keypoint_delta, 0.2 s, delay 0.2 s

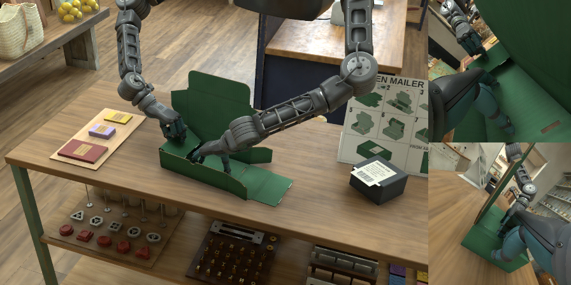R -117 871 1282, 24 96 -15, 84 -28 -47, 19, tips 15 23 125, 15 72 126, 6 43 74, -10 40 66. L 6 921 1186, -2 100 4, 85 4 -52, 96, tips 16 9 124, 21 -102 126, 4 -101 125, -13 -102 122. Base. Camera 1776, 1 57 82, 100 -1 0

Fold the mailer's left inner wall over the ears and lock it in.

R501505501508496496476509514t500508498i501490498m500500499r500500498 L506514502489499509514499495t498492501i500501500m500500501r500501500 B500500500
